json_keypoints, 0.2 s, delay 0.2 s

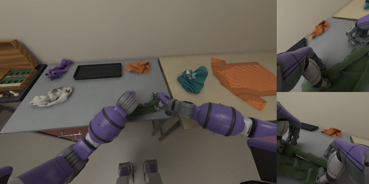R 423 -127 805, 13 45 -88, 97 12 20, 23, tips 17 20 106, 17 72 108, 6 44 75, -10 40 66. L 424 6 822, 0 0 -100, -100 0 0, 24, tips 15 -11 125, 22 -50 126, 3 -50 127, -12 -47 122. Base. Head -5 55. Camera 142 -6 1343, 57 -5 -82, -9 -100 0
{"right": {"points": [407.3, -181.2, 910.6, 402.0, -129.6, 800.2, 443.6, -124.5, 808.9], "thumb": [16.6, 20.0, 106.4], "index": [16.7, 72.1, 107.5], "middle": [6.1, 43.6, 74.6], "ring": [-9.8, 39.7, 66.1]}, "left": {"points": [423.9, 5.6, 941.6, 401.8, 5.7, 821.6, 445.7, 5.5, 821.6], "thumb": [14.7, -11.1, 125.1], "index": [21.8, -50.0, 125.5], "middle": [3.4, -50.1, 127.2], "ring": [-12.2, -46.6, 121.6]}, "base": [0.0, 0.0, 0.000], "head": [-0.086, 0.958]}

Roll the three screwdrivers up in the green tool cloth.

{"right": {"points": [406.8, -181.1, 909.5, 405.9, -129.1, 800.0, 439.7, -125.0, 807.2], "thumb": [17.1, 24.7, 106.4], "index": [18.1, 63.8, 107.6], "middle": [6.1, 43.6, 74.0], "ring": [-9.8, 39.7, 66.2]}, "left": {"points": [424.0, 5.7, 940.5, 409.3, 5.9, 820.5, 438.4, 5.7, 820.4], "thumb": [15.8, -34.5, 122.0], "index": [20.4, -41.2, 122.4], "middle": [4.2, -43.6, 123.9], "ring": [-12.4, -46.4, 121.4]}}
